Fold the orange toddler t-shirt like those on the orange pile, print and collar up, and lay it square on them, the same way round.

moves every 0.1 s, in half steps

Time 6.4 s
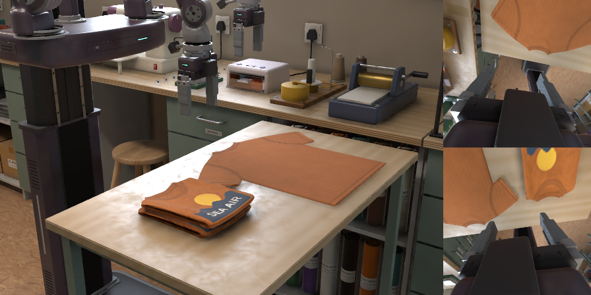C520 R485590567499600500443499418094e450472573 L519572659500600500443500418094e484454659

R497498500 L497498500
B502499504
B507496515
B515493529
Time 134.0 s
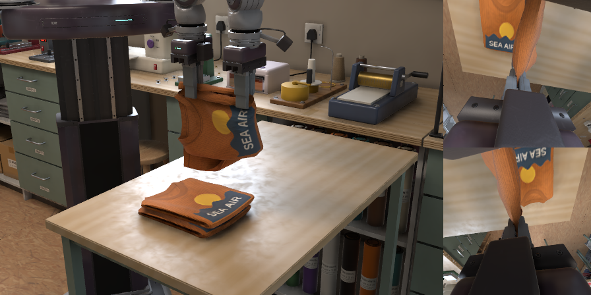C520 R483578551500600500442500418010e435472569 L513578531500600500557500582009e494460562

hold
hold
hold
hold
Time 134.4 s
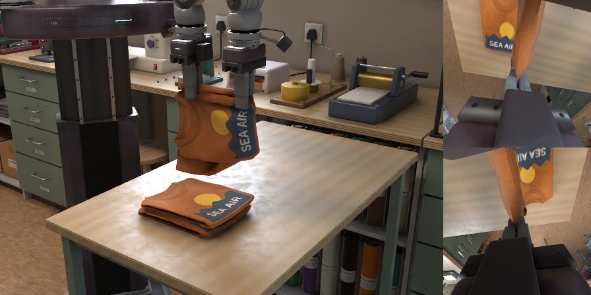C520 R483578551500600500442500418010e435472569 L513578531500600500557500582009e494460562

hold
hold
hold
hold
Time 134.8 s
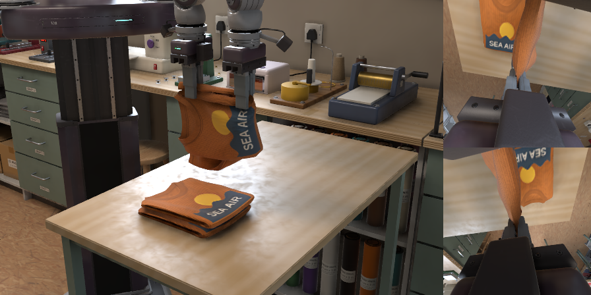C520 R483578551500600500442500418010e435472569 L513578531500600500557500582009e494460562

hold
hold
hold
hold
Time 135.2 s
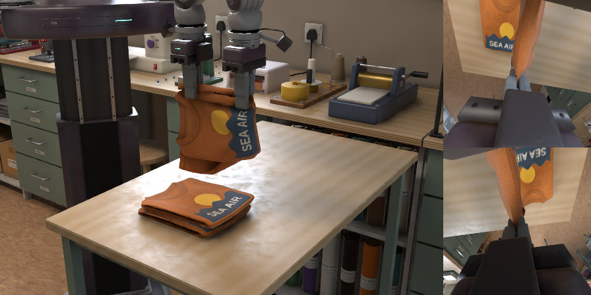C520 R483578551500600500442500418010e435472569 L513578531500600500557500582009e494460562

hold
hold
hold
hold
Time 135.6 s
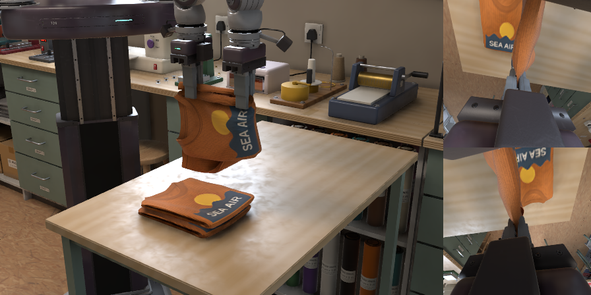C520 R483578551500600500442500418010e435472569 L513578531500600500557500582009e494460562

hold
hold
hold
hold
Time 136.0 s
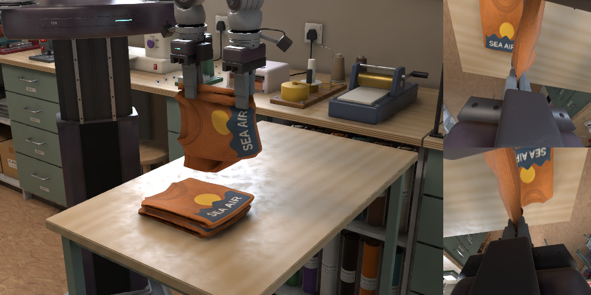C520 R483578551500600500442500418010e435472569 L513578531500600500557500582009e494460562

hold
hold
hold
hold
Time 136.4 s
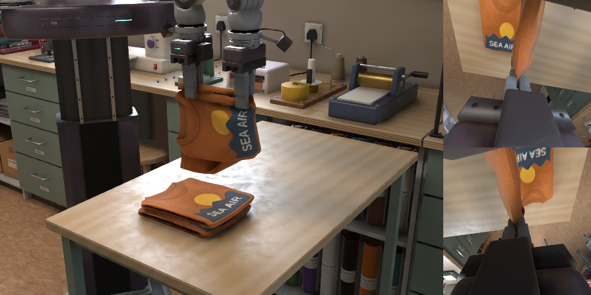C520 R483578551500600500442500418010e435472569 L513578531500600500557500582009e494460562

hold
hold
hold
hold
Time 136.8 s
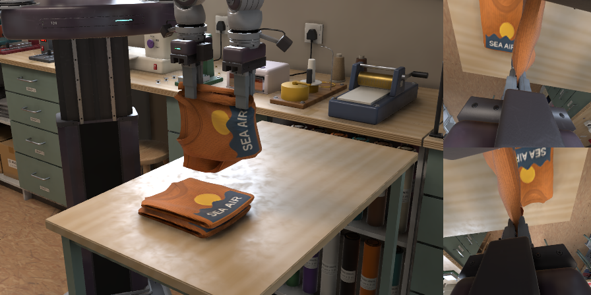C520 R483578551500600500442500418010e435472569 L513578531500600500557500582009e494460562

hold
hold
hold
hold
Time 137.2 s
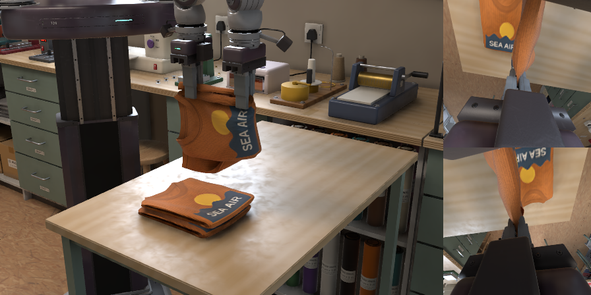C520 R483578551500600500442500418010e435472569 L513578531500600500557500582009e494460562

hold
hold
hold
hold
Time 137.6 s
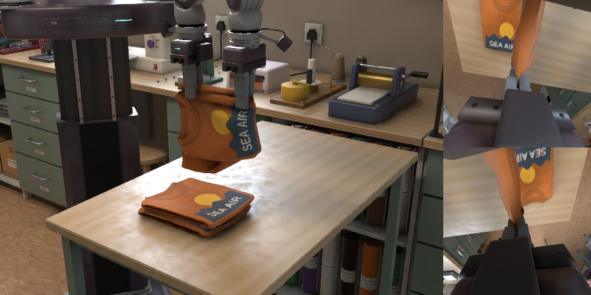C520 R483578551500600500442500418010e435472569 L513578531500600500557500582009e494460562

hold
hold
hold
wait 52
R494500497 L494500497
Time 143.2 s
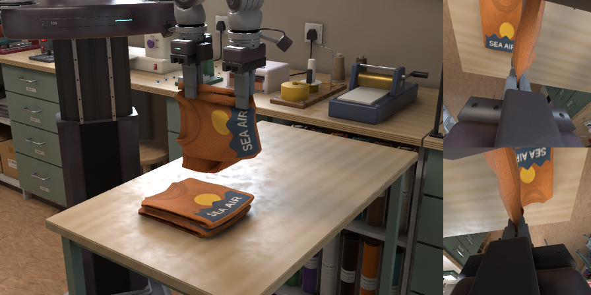C520 R483578551500600500442500418010e435472569 L513578531500600500557500582009e494460562

R490504493 L488504492
R487506490 L486506489
R487506490 L484506488
R486506489500502500500 L484506488500502500500
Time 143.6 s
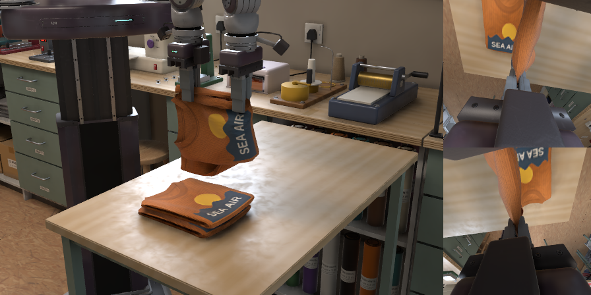C520 R481580549500600500442500418010e435472567 L511579529500600500557500582009e492462560

R484506488 L484508485
R483508486 L483508483
R484508485497502500500 L480510481499502499500
R483510483 L478510479
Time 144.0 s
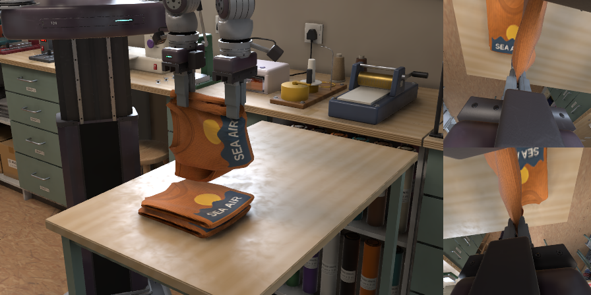C520 R478581546500600500442500419010e434473565 L508581525500600500558500581009e490465557

R483510483500504500500 L478510479499502501500
R481510482 L478512479499504501500
R483508481500502500500 L480512478
R483508481499504499500 L478512477500504500500
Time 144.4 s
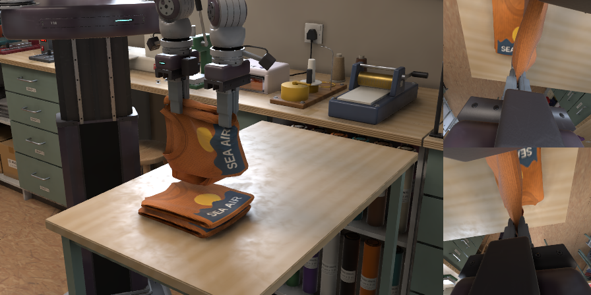C520 R475584541500600500440500420009e433474562 L504585519500600500560500580009e488468554

R483510481499506499500 L477512475500506500500
R481510479500506500500 L477512472499506499500
R481510479499506501500 L477512472499506499500
R481510479499506501500 L477514475500506500500
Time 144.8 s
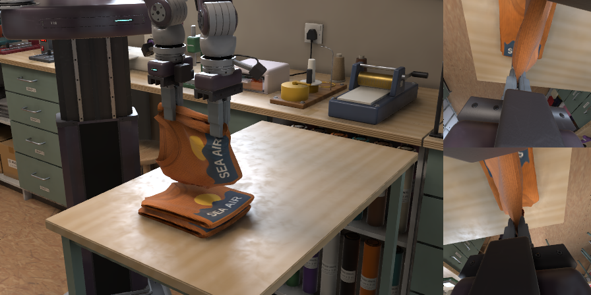C520 R471587536500600500436500423009e432476559 L499588513500600500564500577009e484473551

R481510479500506500500 L477512475499506501500
R484508479499508499500 L477512475497506500500
R484506479499508499500 L475512474499508499500
R483506481500508500500 L475512474500508500500
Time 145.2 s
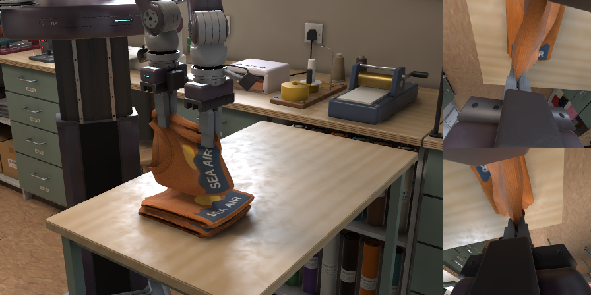C520 R469589532500600500433500426009e430477555 L495591508500600500567500574009e481478548

R481506482500508500500 L477512475500508500500
R484506482500508500500 L478512477499508499500
R484506482500506500500 L478510477497506500500
R485504483500506500500 L478510477499506501500
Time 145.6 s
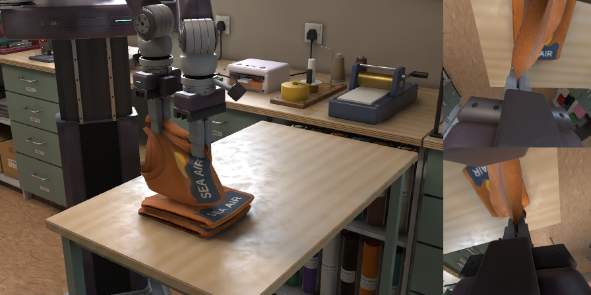C520 R465591527500600500429500430009e429479552 L490595501500600500571500570009e478484545

R487502485497508500500 L480508478500508500500
R487502485497508500500 L480508481499508499500
R488504486500506500500 L481508482499506499500
R490502488500506500500 L483506483500506500500
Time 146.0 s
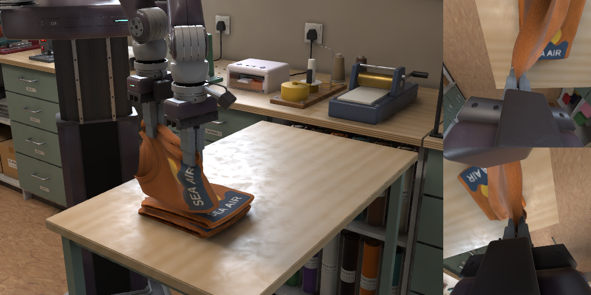C520 R463592524500600499425500433009e428480550 L487597497500600500575500566009e475489543

R488502489500506500500 L486506486500506500500
R490502490500506500500 L487506488499506501500
R493500493500506500500 L488504489
L491502495499502499500
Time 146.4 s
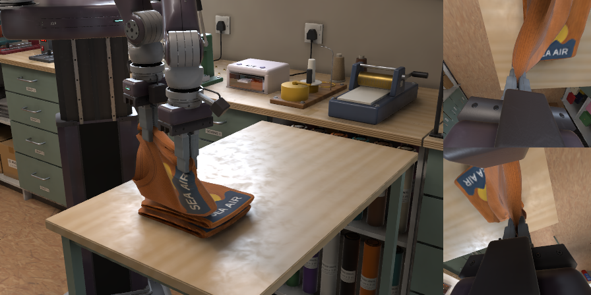C520 R461593521500600500422500437009e427481548 L484599493500600500578500563009e474492542

R497498500 L496498499499502499500
hold
hold
hold
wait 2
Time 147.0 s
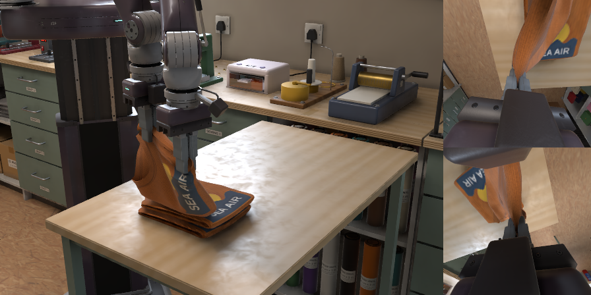C520 R461593520500600500422500437009e427481548 L484599493500600500578500563009e474493542

L497498503
hold
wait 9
R499498501500504500500 L496502499500504500500
R499498499500506500500 L493506496500506500500
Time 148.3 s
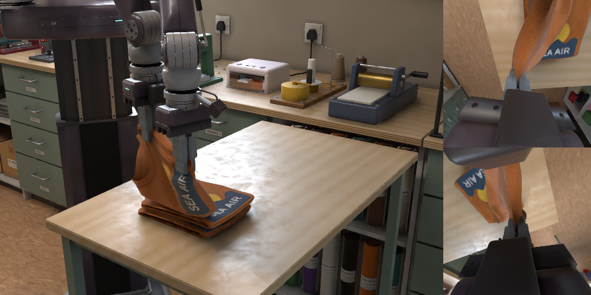C520 R461593520500600500421500439009e427481548 L483599492500600500579500561009e473493542

R499500499500508500500 L491508495500506500500
R499500499500508497500 L490508493500508500500
R499500499500508497500 L489508495500508500500
R497500500500508500500 L490506496499508499500
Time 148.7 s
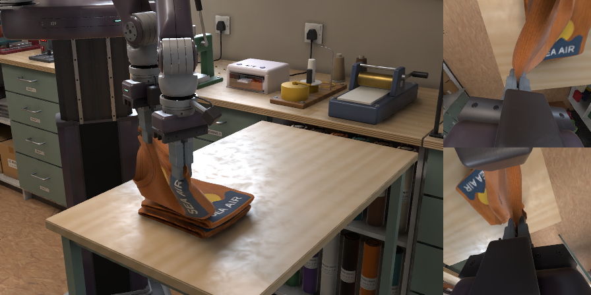C520 R462594520501600500418501443009e427481548 L481602491500600501582500557009e472497542

R499500501500508500500 L493506496499508499500
R500502500500506500500 L494506497500506500500
R499502501500504500500 L494506500500504500500
R499502501
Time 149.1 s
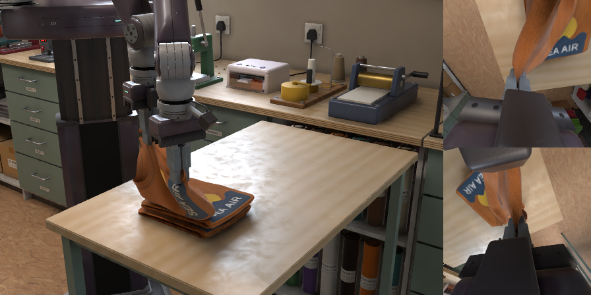C520 R462594519500600500416500446009e427482547 L481603490500600501584500554009e471499541

R500500503
R499500504 L502496504500498500500
R499500507499496499500 L507494510500494500500
R500502511500490500500 L512494514499492499500
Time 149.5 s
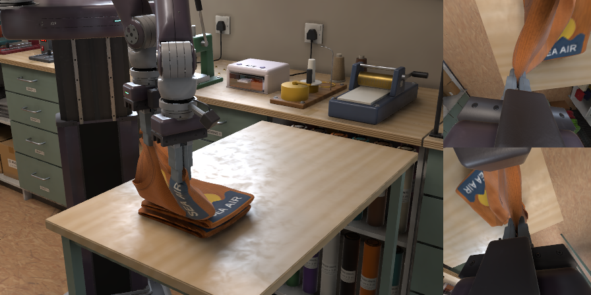C520 R462595520501600500417501444009e427483548 L482603491500600500583500556009e472498542

R503500514500488500500 L515492519499490499500
R503500514500488500500 L518490522500488500500
R503502514500488500500 L518492522500488500500
R502504516500490500500 L516494521500488500500
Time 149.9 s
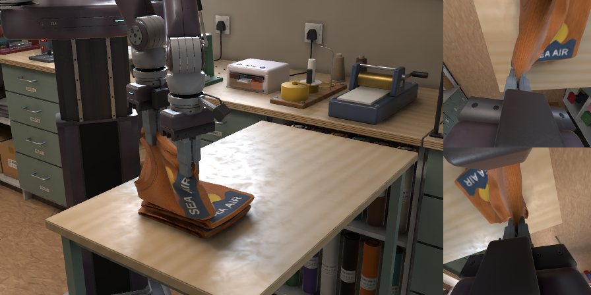C520 R463596523500600500422500437009e428483549 L486601495500600500578500563009e475494543

R505502515500490500500 L515496522500490500500
R506502514500490500500 L515498522500492500500
R506502514500492500500 L515496522500492500500
R505502515499492499500 L513496521501492499500
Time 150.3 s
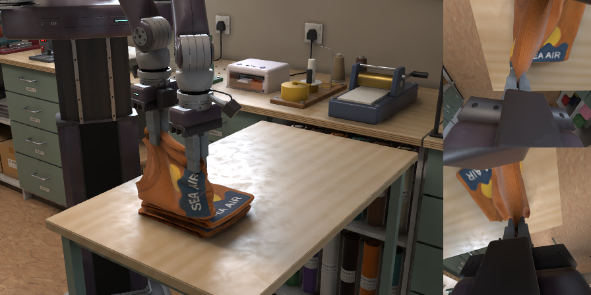C520 R465597526500600500427500432009e430484551 L489601500500600500573500568009e477490544

R505502515499492499500 L513496521501492499500
R506502517500492500500 L516498521500492500500
R507504515500494500500 L515498522500492500500
R507504515500494500500 L512498520500494500500
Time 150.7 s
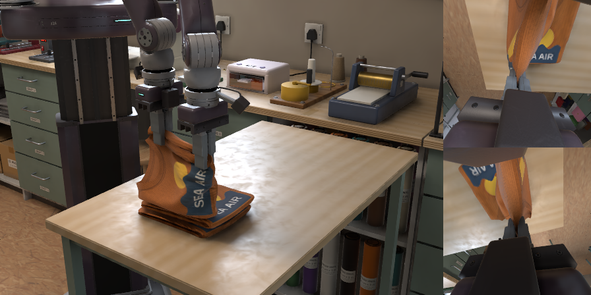C520 R467598529500600500431500428009e431484553 L493601504500600500569500572009e480488545

R507506515500494500500 L512500520500496500500
R506506517500496500500 L512502520501496499500
R505506515501496499500 L510502518501494499500
R506506514501496499500 L510502518
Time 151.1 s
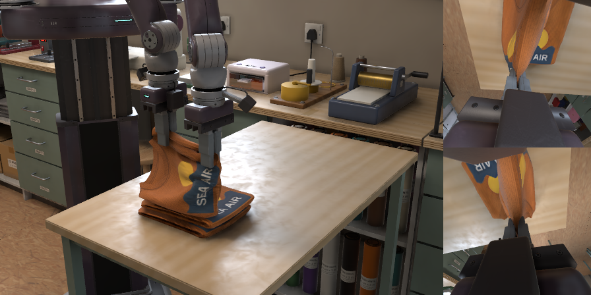C520 R468600532500600500433501426009e432486554 L495602508500600501567499575009e482487546

R506506514500496500500 L509502517500496500500
R506504514 L509504517
R507504513500496500500 L507504515500498500500
R506506511 L506504514500498500500
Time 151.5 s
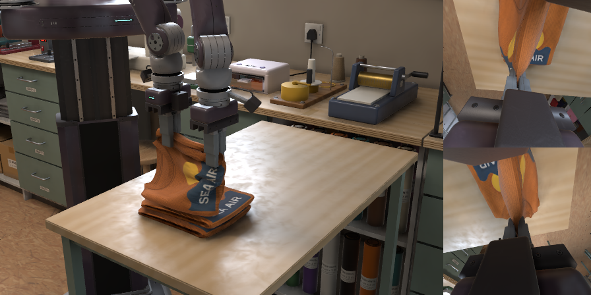C520 R470601534500600500435500424009e434487556 L498603511500600500565500576009e484487547

R503506511 L507504513500498500500
R502504510499498499500 L506502511500498500500
R502500507 L502500507
hold
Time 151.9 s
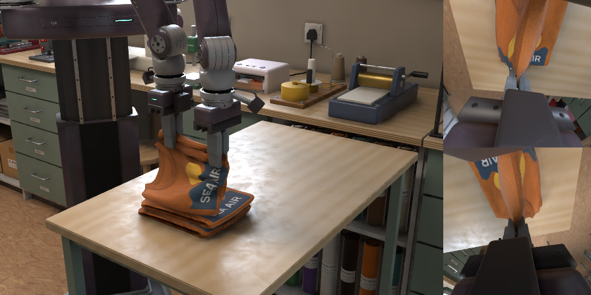C520 R471602536500600500436500423009e435488557 L499604513500600501564500576009e485487547

hold
hold
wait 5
R497498500 L497494500
R496496499500502500500 L496488499
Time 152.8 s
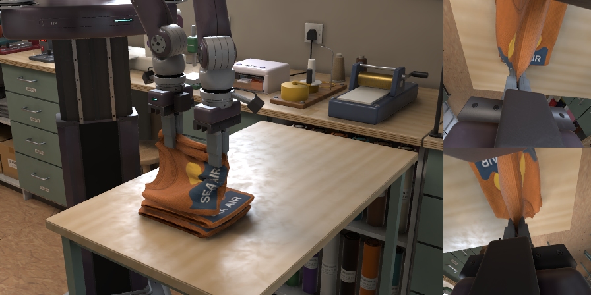C520 R471602536500600500436500424009e435488557 L499603513500600501565500576009e485487547

R496494499 L494486497499502499500
R494494500500502500500 L493484496
R494494500501504501500 L493484496500504500500
R496494499501504501500 L491484495500504500500
